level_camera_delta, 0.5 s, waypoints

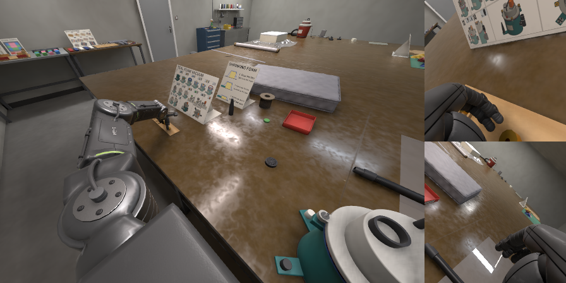R 593 144 27, 14 97 22, 52 -26 81, 81, tips 13 -10 103, 18 89 104, 3 90 105, -11 90 102, -24 88 86. L -276 530 706, 0 100 0, 27 0 -96, 36, tips 13 -15 104, 20 -64 105, 5 -63 105, -8 -34 56, -18 -33 50. Base. Head 45 43. Camera 567, 0 68 73, 100 0 0

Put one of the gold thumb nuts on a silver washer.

R500500500t500500500m500500500r500500500 L500515500500500500501t500500500i500499500m500500500r500500500l500499500 B500500500 E500500
